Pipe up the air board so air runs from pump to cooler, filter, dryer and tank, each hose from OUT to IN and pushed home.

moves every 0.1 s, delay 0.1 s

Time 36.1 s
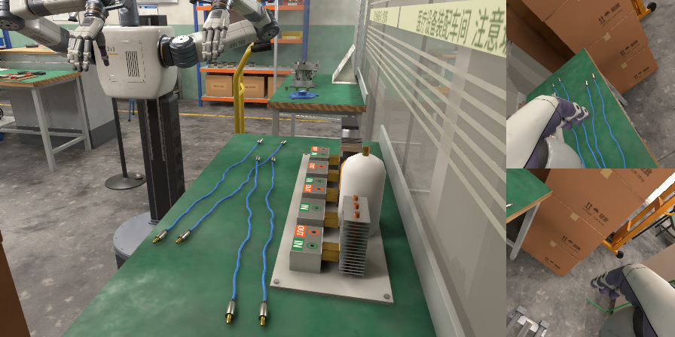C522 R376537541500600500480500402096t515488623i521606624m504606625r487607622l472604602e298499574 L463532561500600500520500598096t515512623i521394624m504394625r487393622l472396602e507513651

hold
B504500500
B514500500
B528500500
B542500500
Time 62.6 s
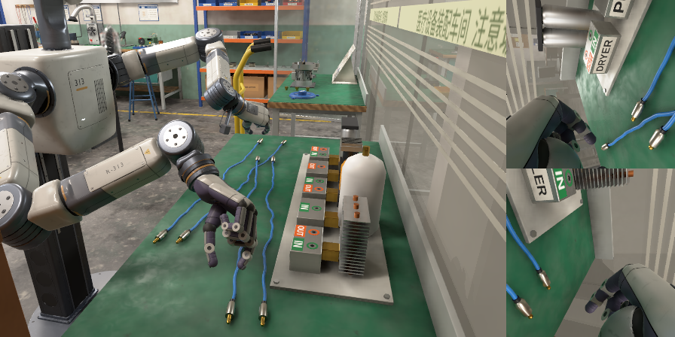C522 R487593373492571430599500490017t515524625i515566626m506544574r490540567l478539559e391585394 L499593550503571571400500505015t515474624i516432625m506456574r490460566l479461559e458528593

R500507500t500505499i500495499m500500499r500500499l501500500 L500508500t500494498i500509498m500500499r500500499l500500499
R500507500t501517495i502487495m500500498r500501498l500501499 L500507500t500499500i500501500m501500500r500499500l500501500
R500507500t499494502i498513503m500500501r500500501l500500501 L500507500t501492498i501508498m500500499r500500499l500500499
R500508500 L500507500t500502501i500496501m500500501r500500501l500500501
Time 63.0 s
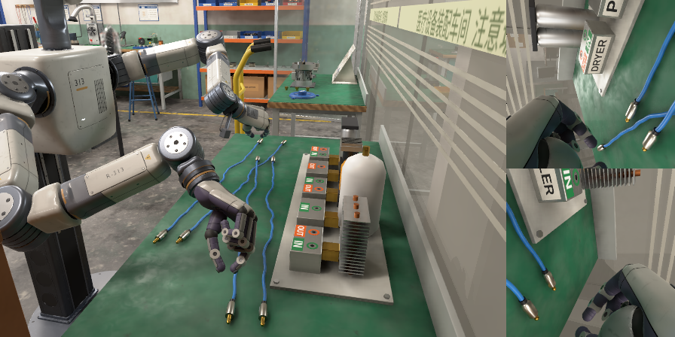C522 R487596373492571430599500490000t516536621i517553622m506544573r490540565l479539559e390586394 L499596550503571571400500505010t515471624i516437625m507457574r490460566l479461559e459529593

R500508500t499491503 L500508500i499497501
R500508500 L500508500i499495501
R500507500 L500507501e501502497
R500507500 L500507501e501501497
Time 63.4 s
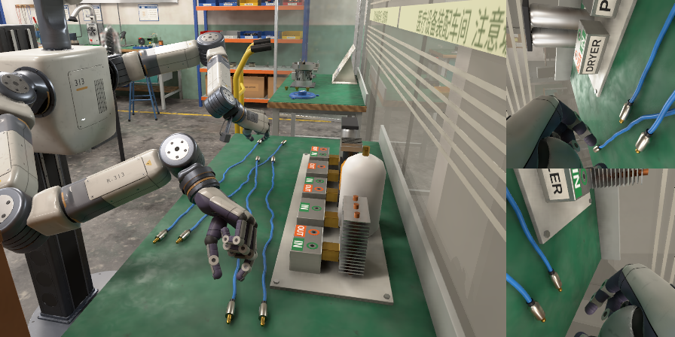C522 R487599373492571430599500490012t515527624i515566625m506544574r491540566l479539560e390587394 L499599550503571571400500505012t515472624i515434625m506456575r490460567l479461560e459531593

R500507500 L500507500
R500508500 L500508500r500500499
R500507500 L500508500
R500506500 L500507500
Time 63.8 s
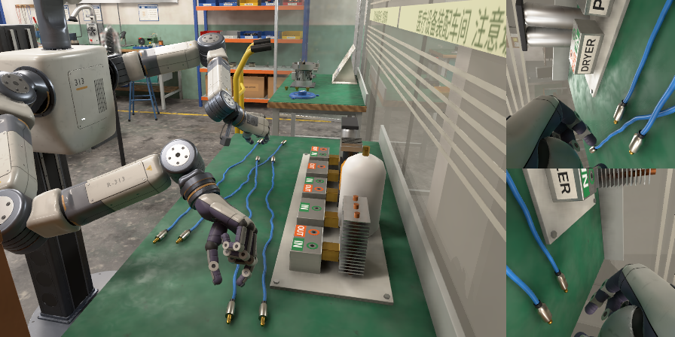C522 R487602373492571430599501490013t515527624i515566625m506544574r491540566l479539560e389588395 L499602550503571571400500505013t515473624i515434625m506456575r490460566l479461560e460531592

R500505500 L500505500
R500504500 L500503500
R500503500 L500502500
L500502500
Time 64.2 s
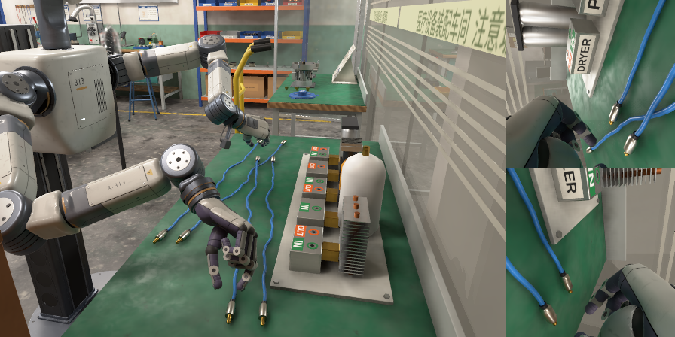C522 R487604373492571430599500490013t515527624i515566625m506544574r491540566l479539560e388589395 L499604550503571571400500505013t515473624i515434625m506456575r490460566l479461560e460533592

L500501500
hold
hold
R500507500500499500500 L500507500
R499515500500498500500 L500515500
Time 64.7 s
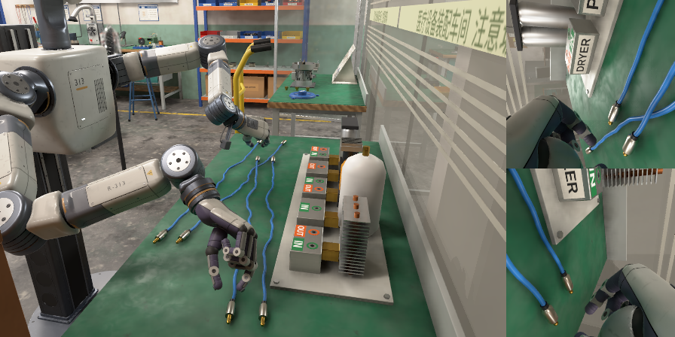C522 R487604373493571430600500490013t515527624i515566625m506544574r491540566l479539560e388589395 L499605550504571571400500505013t515473624i515434625m506456575r490460566l479461560e460533591

R499524500500497500500 L500523500500499500500
R500526500500497500500 L501525500
R500523500500497500500 L500523500e503512492
R500516500 L500516500
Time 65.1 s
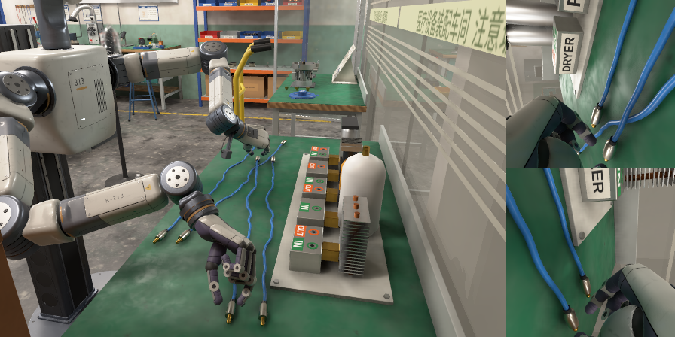C522 R487614374495571429600501494012t515527624i515566625m506544574r491540566l479539560e385592395 L499614550503571571400500504013t515473624i515434625m506456575r490460566l479461560e461539589

R499510500 L500510500
R500507500 L500507500
R500504500
hold
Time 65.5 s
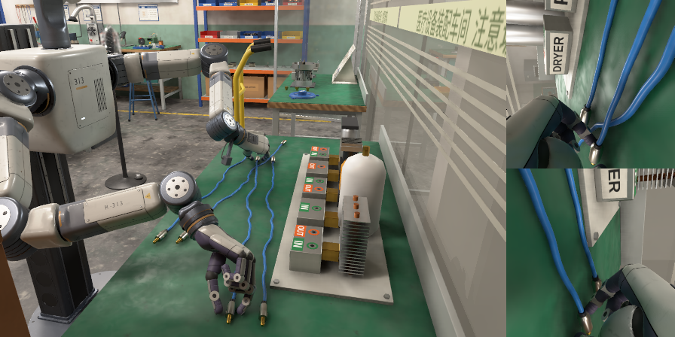C522 R487617373496571429600500494013t515527624i515566625m506544574r491540566l479539560e384592396 L499616550503571571400500504013t514473624i515434625m506456575r490460566l479461560e462540589

Ri500501501
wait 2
R501501500
R501500500t500505500i500495500 L500501500t501495500i500504500
hold
Rt500505500i500494500 Lt501494500i501505500
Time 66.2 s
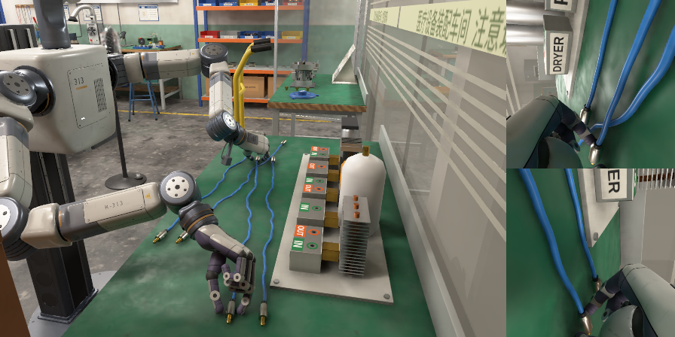C522 R487616374496571429600500495010t515530624i515564626m506544574r491540566l479539560e384592396 L499616550503571571400500504011t514472625i515435626m506456575r490460566l479461560e462540588

Rt500504500i501493500 L500501501t501494500i501506500
Rt500504500i501493499 Lt501495500i501507500
Rt500504500i501494499 Lt500495500i501508500
Rt501510497i502487496m500500499r499500499l500500499 Lt500494500i501509499
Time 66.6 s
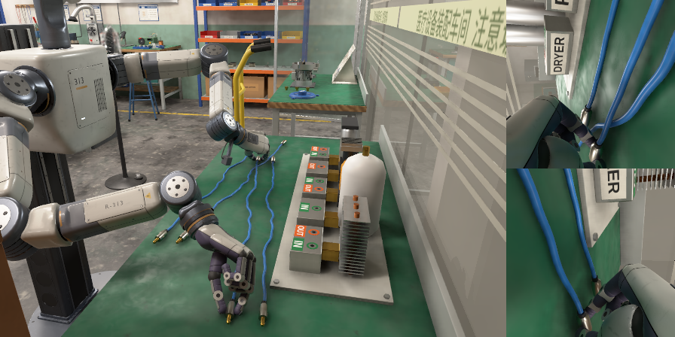C522 R487616374496571429600500495004t515533625i515560626m506544574r491540566l479539560e384592396 L499616550503571571400501504004t515466625i515438627m506457575r490460566l479461560e462540589

Rt502519492i504479491m500500497r500500497l500500497 Lt501494498i502510497m500500499
Rt504528487i506470485 Lt502483493i504520492m500500497r500500498l500500498
Ri506470485m500500497r500500497 Lt504473488i506530486r500500497l501500497
Rt503528488m500500497r500500497l501501498 Lt504471486i506532484m500500497
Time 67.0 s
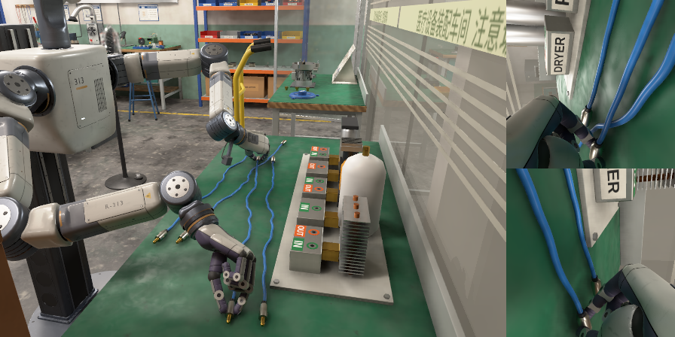C522 R487616374496571429600500495001t515535624i516558626m506544571r490540563l479539557e384592396 L500616550504571571400501504000t515463624i516439626m506456572r490460564l479461558e461540589

Rt502521492i504477490m500500497r500500497l501501498 Lt503472487i506533484m500500497r500500497l501499497
Rt502517494i503481493m500500497r500500497l501501498 L499501500m500500497r500500497
Rt503520493i504478491m500500497r500500497l500500498 Lm500500497l500500498
Rt503523491i504475489m500500497l500500498 Lm500500497r500500497l500500498
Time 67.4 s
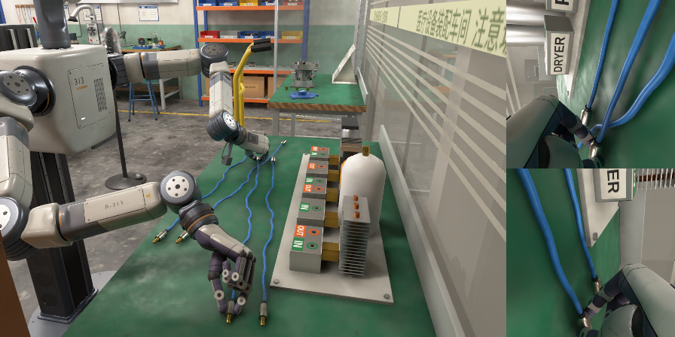C522 R487616374496571429600500495002t515535624i516558626m506544567r491540560l479540554e384592396 L499616550503571571400501504000t515463624i515440626m507456569r490460561l479460555e461540589

Rt502516495i503483494m500500497r500501497l500500498
R500499500t503514495i503484494m500500497l500501498 L499499500m500500497r500499497l500499498
R500496500t503517494i503481493m500500497 L499496500
R500489500500501499500t503516495i503483494m500501498r499501499l500501499 L500490500t503476490i505529487m500500497l500499498
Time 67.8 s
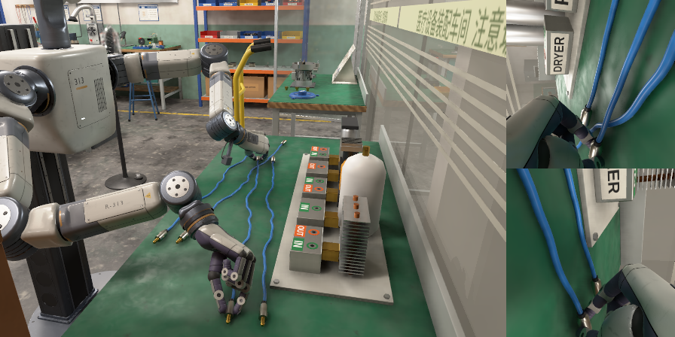C522 R487616374496571429600500495002t515534624i516558626m506544564r491541557l479541552e384592396 L499616550503571571400500504000t515463624i515440626m507456566r491459558l479460553e461540589

R501481500t502513496i503486495l500501499 L502482500499500499500t502484494i504521492m500500497r499499498l500499498
R502471499501503497500r499501499 L505471499498500497500t502488496i503517494
R503462499502505495500i502486495r500502499 L509462499497500495500m500499498r499499499l500499499e495478507
R505454500503508492500 L514454497496500494500r500498499e494475507
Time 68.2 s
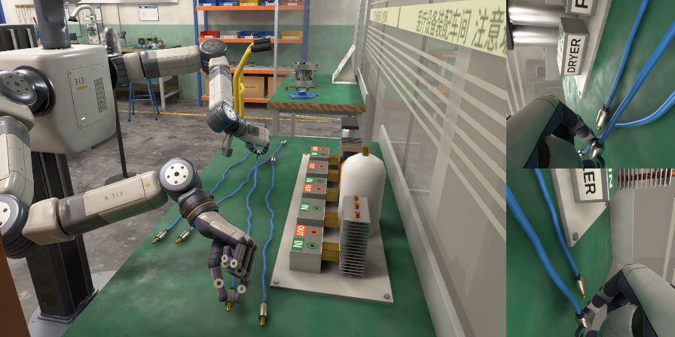C522 R488606373496572430600497491003t515534624i517558626m506545563r490542556l478542551e387590395 L501606550506572569400504504001t515464624i518440626m507456563r490459556l478458551e460534591

R507449500504510491500 L517449496494500492500i501517494e492473511
R508445499504512489500 L520446496493500491500
R508445500505513489500 L521446497493500490500
R509448500505513489500 L523448495493498490500
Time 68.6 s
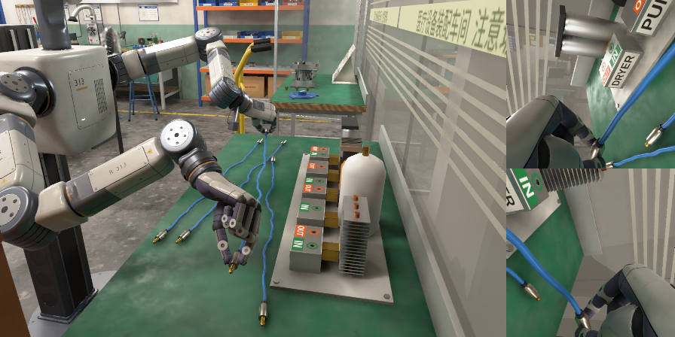C522 R490588373496576435596485477003t515534624i517558626m506545563r490543556l478542551e393587396 L508588548513576563401514504002t515464624i516440626m507455562r490457555l478458551e458527594

R511454501505514490500 L525453493492496491500e496484497
R515463501505515490500 L528462491492492493500e499487489
R518470502506516491500 L531470489491489494500e503492480
R521477503507517492500 L534476487491486495500
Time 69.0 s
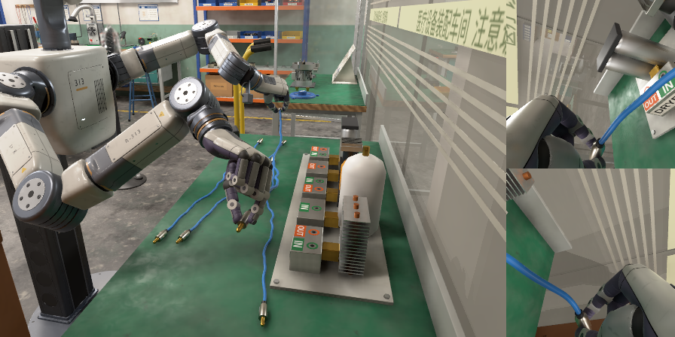C522 R495571374495581442587475458003t515534624i517558626m506545563r490543556l478542551e404580400 L518571545517581556403525494002t515464624i516440626m507455562r490457555l478458551e456520594

R522480503507517493500 L536480486490484495500
R522483504507517493500 L536483485490483496500t503485495i502518494
R521484504508517492500 L535485485490483496500t504482493i503521492
R520488505509515492500 L530488485489485496500t504479492i504523490
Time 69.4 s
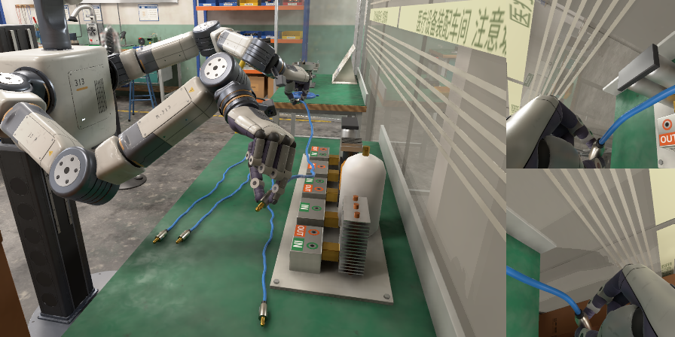C522 R504563376491588454570473434003t515534624i517558626m506545563r490543556l478542551e421569412 L534562538509588547410527466002t516465624i516440626m507455562r490457555l478458551e460522577

R518493506510513491500 L525494486487487496500t504476490i505526488
R515500509512510490500 L518501486484490495500t503473488i505528487
R512507511514508490500 L512507486482493495500t502480493i504521492e502506492
R510512511516506489500 L507512485481494495500t502478492i504522491
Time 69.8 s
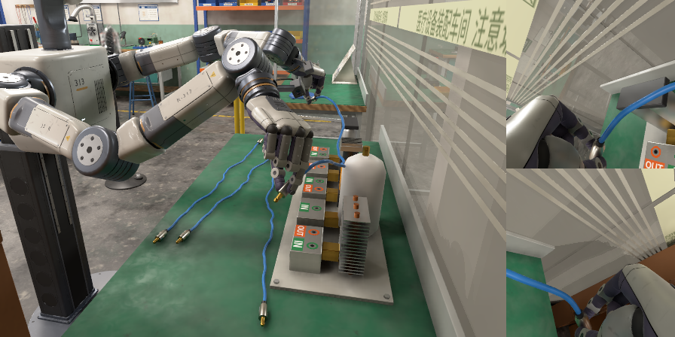C522 R510562379495594468556476421003t515534624i517558626m506545563r490543556l478542551e426564417 L541562532508594532417524450001t516464624i516441626m507455562r490457555l478458551e461524568

R510514512516504488500 L505514485481495496500t501486495i501515494
R509516512516504488500 L504516485480496496500i500516494
R510517513516504489500t503514495 L504516485480496496500t503486495
R509517513516504488500 L503517486480497495500
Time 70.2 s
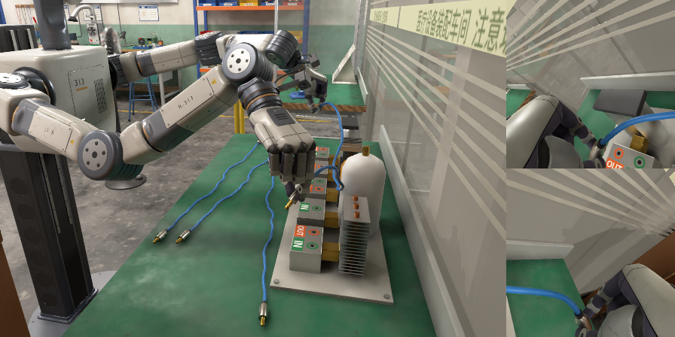C522 R514568385509599489548486413003t515534624i517558626m506545563r490543556l478542551e427566420 L543568525512599507422514439002t515465624i516441626m507455562r490457555l478458551e462528569

R508518512516503488500 L502517487481497495500
R505520511515501487500 L501519488481499494500
R503521510514499486500e487529498 L499521489482501493500e500515526
R501524509512497485500 L497524491483503491500e499518531
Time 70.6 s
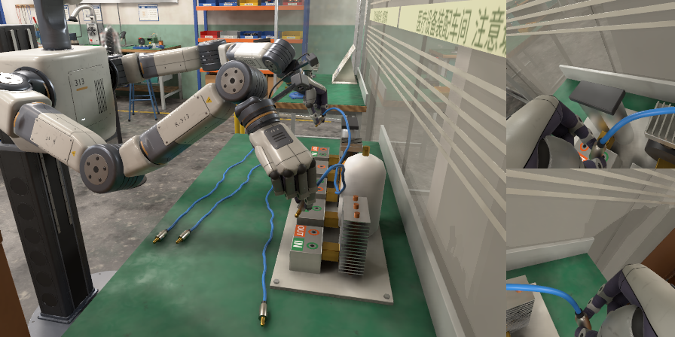C522 R518576391528595512544498410003t516534624i517558626m506545563r490543556l478542551e425576422 L544576519521595479424502435002t516465624i516441626m507455562r490457555l478458551e463535578

R499525509511496483500 L495526493483504489500e497519534
R497527509510495483500 L493528493483505489500
R496528509510494483500 L493528494484506488500
R497526508510494484500 L494525494485506489500
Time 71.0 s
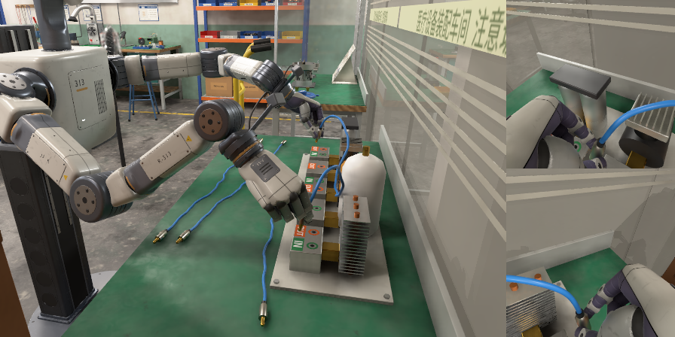C522 R518585395544586525549500413003t516534624i517558626m506545563r490543556l478542551e418588422 L543585515531586459421500439002t516465624i516441626m507455562r490457555l478458551e462541588

R497524507509495485500 L495524495486505490500
R498518505507496488500 L496518495489504492500
R499513504505498492500 L497513497492503495500
R499507502503499495500 L498507498495502497500
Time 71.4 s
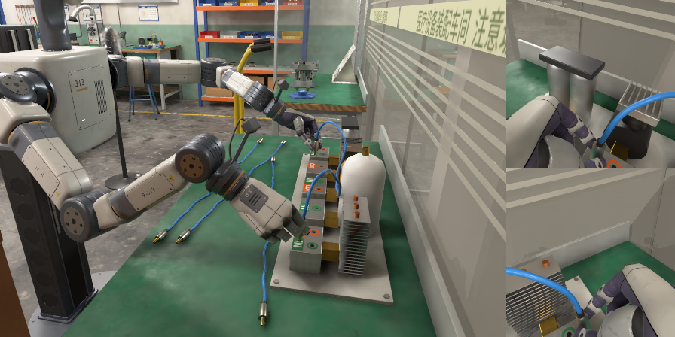C522 R518593398558572538555500416003t516534624i516558626m506545563r490543556l478542551e409602424 L541593512538572442417500445002t516465624i516441626m507455562r490457555l478458551e459552597

R500503501
hold
hold
hold
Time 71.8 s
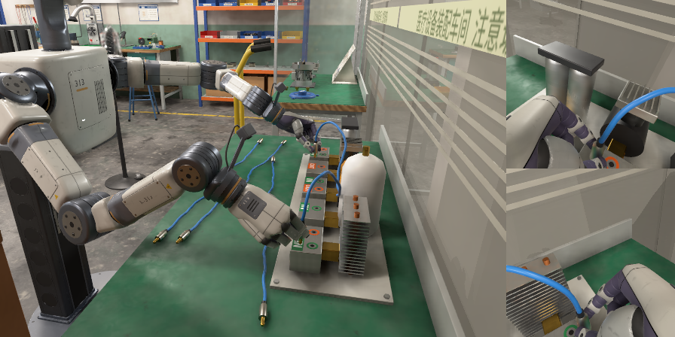C522 R518594398559570539555500416003t516534624i516558626m506545563r490543556l478542551e408603425 L541594512539570441416500445002t516465624i516441626m507455562r490457555l478458551e459553598

L500500500
hold
R500500501
hold
hold
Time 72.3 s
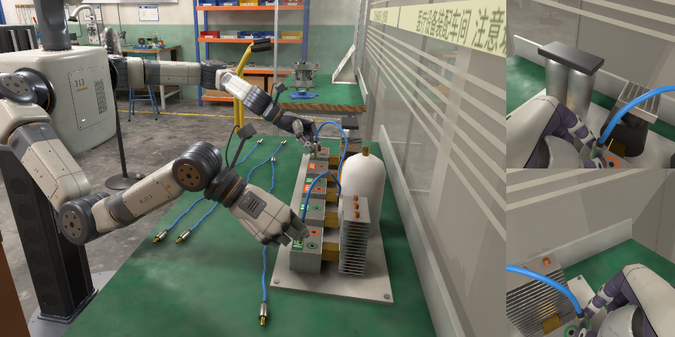C522 R518594398559570539555500416003t516534624i516558626m506545563r490543556l478542551e408603425 L541594512539571441416500445002t516465624i516441626m507455562r490457555l478458551e459553598

hold
R504501502 L503501496
R508502504 L505502493
R513504506 L509504488
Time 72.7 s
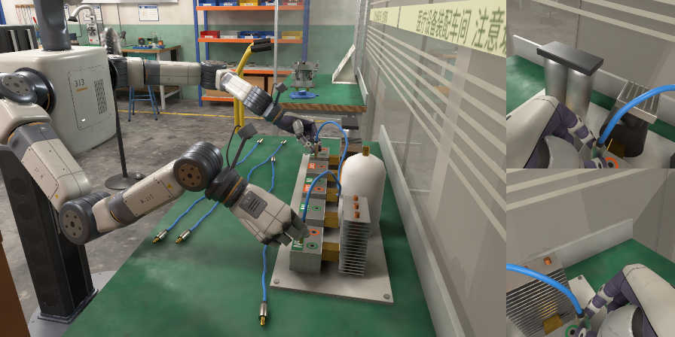C522 R519594399559570539555500417003t516534624i516558626m506545563r490543556l478542551e409602426 L542594511539571441416500445002t516465624i516441626m507455562r490457555l478458551e459554596

R515506507 L511505486
R513505506 L510506486e506500480
R509505504 L507506490
R504506502 L504505495
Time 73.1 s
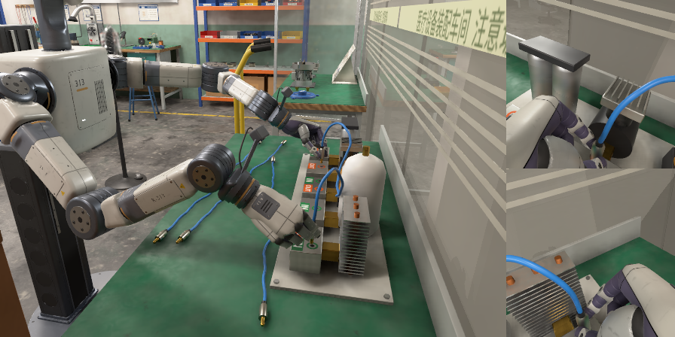C522 R524596401559571539555500417003t516534624i516558626m506545563r490543556l478542551e411601427 L545597506539571441416500445002t517465624i516441626m507455562r490457555l478458551e461554591

R501506501 L501506498
R500505500 L500505500
R499504500 L500504500
hold
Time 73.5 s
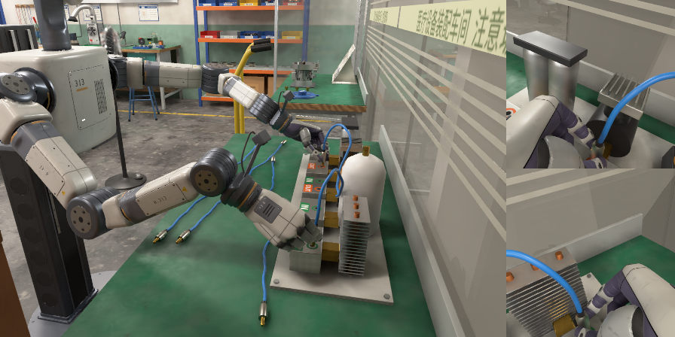C522 R524598402559570539555500417003t516534624i516558626m506545563r490543556l478542551e411601428 L546599505539571441416500445002t517465624i516441626m507455562r490457555l478458551e461555589

hold
hold
hold
Lt500485495
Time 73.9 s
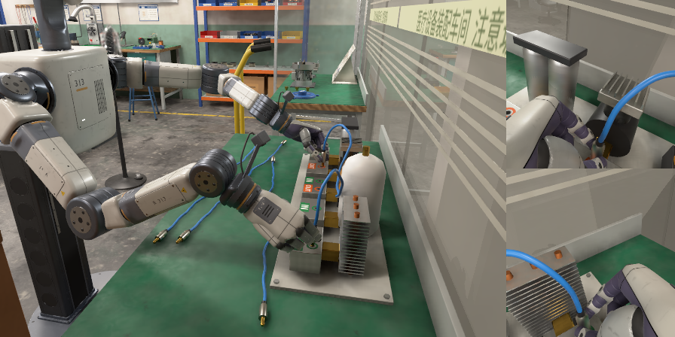C522 R524599402559570539555500416003t516534624i516558626m506545563r490543556l478542551e411602428 L546599505539571441416500445002t517465624i516441626m507455562r490457555l478458551e461555589

L500501501
hold
hold
L501501500
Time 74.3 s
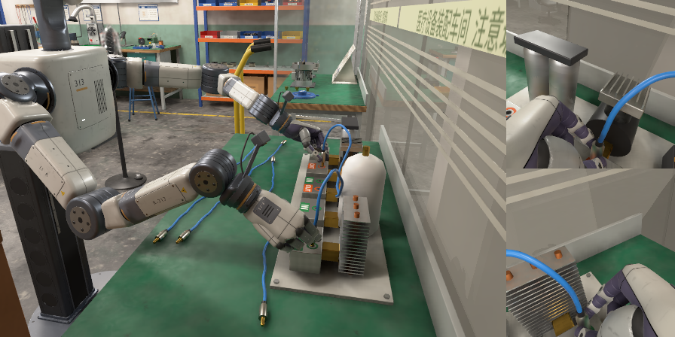C522 R524599402559570539555500416003t516534624i516558626m506545563r490543556l478542551e411602428 L546599506539571441416500445002t517465624i516441626m507455562r490457555l478458551e461555589

hold
L501501500
hold
R501501500t502515495i502485494 Lt500484495i502517494
R501502501499500500500t502516495i502484494 L500502500501500499500t500483494i502518493
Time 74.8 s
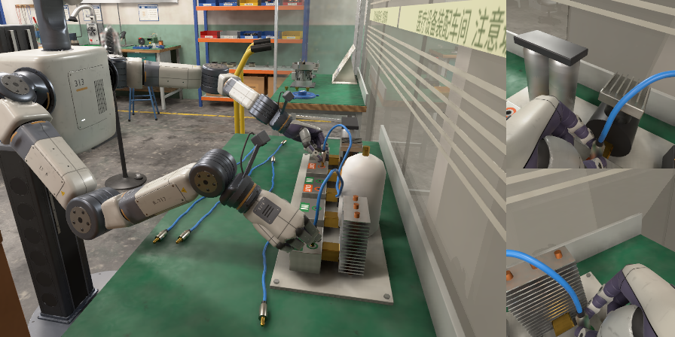C522 R524599402559570539555500416003t516534624i516558626m506545563r490543556l478542551e411602428 L546599506539571441416500445002t517465624i516441626m507455562r490457555l478458551e461555589

R501503501498500499500 L499504499502500498500
R501504502498500499500 L499504498502500498500t501483494
R501505502498500499500t502520493i504480492 L499504498501500498500t501479492i504521491
Rt502523491i504477490 Lt502476491i505524490
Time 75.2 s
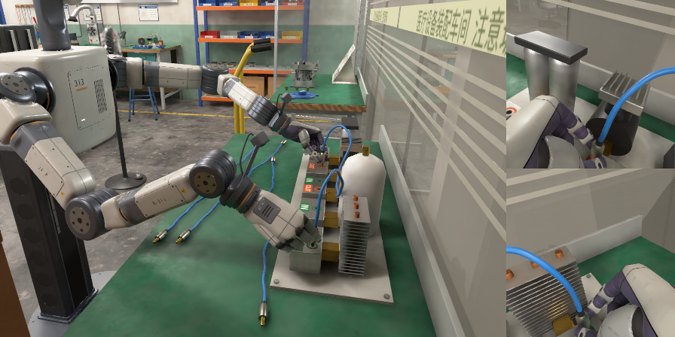C522 R524599402560570538555498416003t517534624i516558626m506545563r490543556l478542551e410602428 L545599505540571442416503445002t516465624i516441626m507455562r490457555l478458551e461556589

Rt502526489i503473487 Lt502473488i505528487
R501503500499499499500t502529487i501470484 L501504500501501499500t502470486i506530485
R501505499498497499500t504532485i504467482 L501505499501503498500t503467484i507533483
R501508499497495498500t504533484i505466481 L501507499502505497500t503466483i507535481
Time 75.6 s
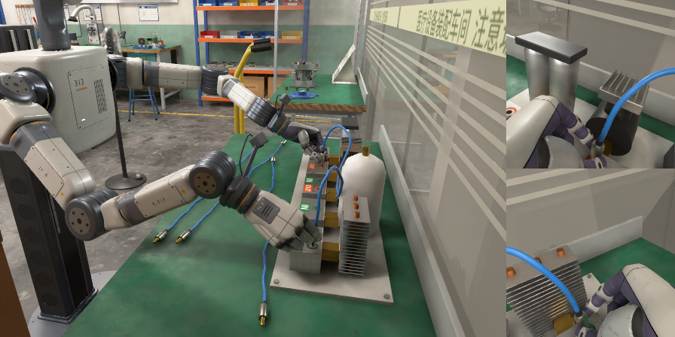C522 R524599402561570537556496417002t516535624i517558626m506545563r490543556l478542551e410603428 L545600505541570442416505446001t517464624i516441626m507455562r490457555l478458551e461557589

R502510500496493498500 L502509500503506497500
R502511500496494498500i507467482 L502510499503506497500
R502508500497495499500 L502510499502505497500
R502508500 Lt499467484
